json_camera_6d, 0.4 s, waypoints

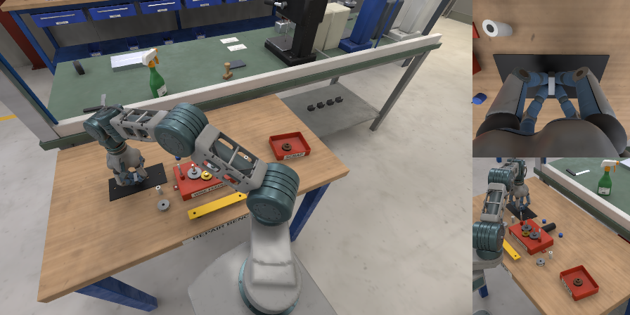R -382 75 802, 0 65 76, -93 -27 23, 17, tips 0 -17 156, 19 0 156, 0 19 157, -17 0 157. Base. Camera 688, 0 -65 -76
{"arm": {"position": [-0.382, 0.075, 0.802], "rotation": [-0.359, 0.712, -0.604, -0.933, -0.274, 0.232], "gripper": 0.017, "thumb": [0.000, -0.017, 0.156], "index": [0.019, 0.000, 0.156], "middle": [0.000, 0.019, 0.157], "ring": [-0.017, 0.000, 0.157]}, "base": [0.000, 0.000, 0.000]}

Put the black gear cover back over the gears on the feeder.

{"arm": {"position": [-0.381, 0.059, 0.784], "rotation": [-0.359, 0.712, -0.603, -0.933, -0.274, 0.232], "gripper": 0.002, "thumb": [0.000, 0.004, 0.144], "index": [-0.013, 0.000, 0.135], "middle": [0.000, -0.016, 0.133], "ring": [0.015, 0.000, 0.134]}, "base": [0.000, 0.000, 0.000]}
